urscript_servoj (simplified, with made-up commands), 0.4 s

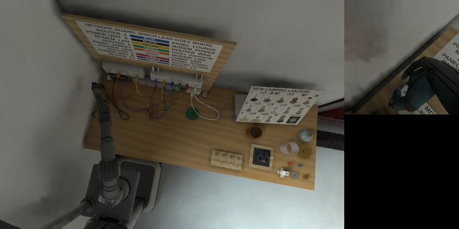R joints 15 28 36 106 -17 -32 -7, 622 217 229, 67 32 -67, 57 37 73, 14, tips 14 21 90, 14 58 92, 5 36 62. Torso joints 504. Base. Camera 323 -265 1356, 19 2 -98, 18 -98 1
servoj([0.2632, 0.4955, 0.6341, 1.8435, -0.2911, -0.5553, -0.1264])
rq_move(211)
set_thumb([0.014, 0.021, 0.090])
set_index([0.014, 0.058, 0.092])
set_middle([0.005, 0.036, 0.062])
set_torso([0.504])
set_base([0.000, 0.000, 0.0000])

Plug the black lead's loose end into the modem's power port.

servoj([0.1628, 0.5008, 0.5805, 1.8583, 0.1472, -0.6218, -0.1620])
rq_move(212)
set_index([0.014, 0.059, 0.092])
set_middle([0.005, 0.037, 0.061])
